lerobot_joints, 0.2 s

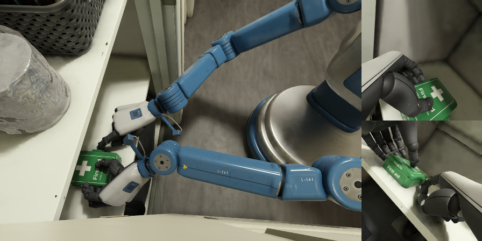R joints 18 38 -13 103 1 -59 44, 840 -477 -17, 43 -16 -89, 83 -31 46, 0, tips 46 111 134, 39 156 172, 8 57 91, -14 54 84, -31 53 77. L joints 73 -20 -83 34 18 -38 133, 976 -393 63, 39 -74 -55, -87 -49 4, 52, tips 25 -32 176, 29 -103 177, 6 -108 178, -18 -103 173, -39 -104 155. Torso joints 22. Camera 822 -124 745, -25 -33 -91, -77 63 -1
{"right_j1.pos": 18.2, "right_j2.pos": 37.6, "right_j3.pos": -13.0, "right_j4.pos": 103.0, "right_j5.pos": 0.5, "right_j6.pos": -59.4, "right_j7.pos": 44.0, "right_grip.pos": 0, "right_thumb_x.pos": 46.2, "right_thumb_y.pos": 111.1, "right_thumb_z.pos": 134.3, "right_index_x.pos": 38.5, "right_index_y.pos": 156.3, "right_index_z.pos": 172.3, "right_middle_x.pos": 7.9, "right_middle_y.pos": 57.1, "right_middle_z.pos": 91.1, "right_ring_x.pos": -14.4, "right_ring_y.pos": 53.5, "right_ring_z.pos": 83.8, "right_little_x.pos": -30.8, "right_little_y.pos": 53.3, "right_little_z.pos": 77.4, "left_j1.pos": 72.8, "left_j2.pos": -19.5, "left_j3.pos": -82.8, "left_j4.pos": 33.9, "left_j5.pos": 17.6, "left_j6.pos": -38.2, "left_j7.pos": 133.5, "left_grip.pos": 38, "left_thumb_x.pos": 24.8, "left_thumb_y.pos": -32.2, "left_thumb_z.pos": 176.2, "left_index_x.pos": 29.5, "left_index_y.pos": -103.3, "left_index_z.pos": 177.3, "left_middle_x.pos": 5.8, "left_middle_y.pos": -108.1, "left_middle_z.pos": 178.2, "left_ring_x.pos": -17.6, "left_ring_y.pos": -103.5, "left_ring_z.pos": 172.9, "left_little_x.pos": -39.4, "left_little_y.pos": -104.4, "left_little_z.pos": 155.1, "t1.pos": 21.9}

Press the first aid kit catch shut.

{"right_j1.pos": 19.3, "right_j2.pos": 38.2, "right_j3.pos": -14.1, "right_j4.pos": 102.0, "right_j5.pos": 3.0, "right_j6.pos": -57.9, "right_j7.pos": 42.1, "right_grip.pos": 0, "right_thumb_x.pos": 46.1, "right_thumb_y.pos": 111.2, "right_thumb_z.pos": 134.2, "right_index_x.pos": 40.9, "right_index_y.pos": 156.2, "right_index_z.pos": 172.4, "right_middle_x.pos": 7.9, "right_middle_y.pos": 57.2, "right_middle_z.pos": 91.0, "right_ring_x.pos": -14.6, "right_ring_y.pos": 53.6, "right_ring_z.pos": 83.8, "right_little_x.pos": -31.1, "right_little_y.pos": 52.6, "right_little_z.pos": 78.1, "left_j1.pos": 72.7, "left_j2.pos": -19.7, "left_j3.pos": -82.7, "left_j4.pos": 33.6, "left_j5.pos": 18.2, "left_j6.pos": -37.4, "left_j7.pos": 132.3, "left_grip.pos": 39, "left_thumb_x.pos": 21.8, "left_thumb_y.pos": -29.2, "left_thumb_z.pos": 176.2, "left_index_x.pos": 29.5, "left_index_y.pos": -103.2, "left_index_z.pos": 176.8, "left_middle_x.pos": 6.0, "left_middle_y.pos": -105.9, "left_middle_z.pos": 177.5, "left_ring_x.pos": -17.5, "left_ring_y.pos": -103.5, "left_ring_z.pos": 172.7, "left_little_x.pos": -39.3, "left_little_y.pos": -104.2, "left_little_z.pos": 155.1, "t1.pos": 21.7}
